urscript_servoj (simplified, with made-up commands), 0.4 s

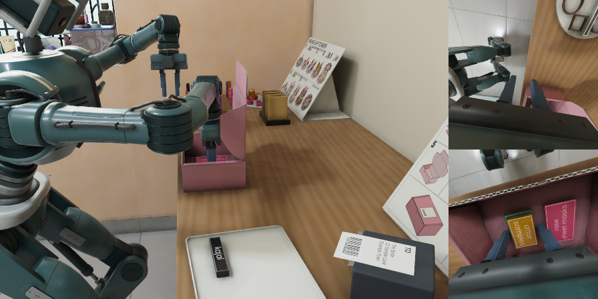R joints 89 19 -89 96 -91 92 -103, 439 -28 833, 1 -1 -100, 0 100 -1, 59. L joints 106 71 -80 124 115 -100 -38, 333 257 969, -2 -17 -98, 100 -9 0, 30. Torso joints 265. Base. Camera 386 -1012 1259, 8 93 -36, 99 -10 -3
right: servoj([1.5546, 0.3382, -1.5481, 1.6790, -1.5942, 1.5998, -1.7990])
right: rq_move(118)
left: servoj([1.8455, 1.2476, -1.3891, 2.1599, 2.0156, -1.7485, -0.6632])
left: rq_move(185)
set_torso([0.265])
set_base([0.000, 0.000, 0.0000])

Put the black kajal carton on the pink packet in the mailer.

right: servoj([1.6869, 0.3722, -1.4383, 1.7083, -1.4500, 1.7364, -1.7874])
left: servoj([1.8460, 1.2467, -1.3889, 2.1600, 2.0160, -1.7489, -0.6620])
set_base([0.000, 0.000, 0.0001])
